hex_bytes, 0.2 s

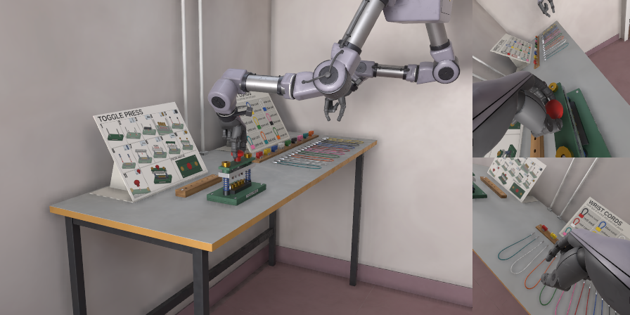R 403 314 2054, -3 99 -13, -97 0 25, 13, tips 15 27 125, 22 67 126, 5 43 74, -11 40 66, -27 38 59. L 3 353 1577, -1 100 -1, -30 -1 -95, 35, tips 15 -21 124, 23 -72 125, 5 -71 125, -12 -43 55, -28 -40 51. Base. Camera 496, 0 23 97, 100 0 0

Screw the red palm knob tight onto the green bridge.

800800800800800800DC580080080080080080080080080080080080080080080080280A8007FE7EAD47C9D800800800800800800800800800800800800800800800800800800
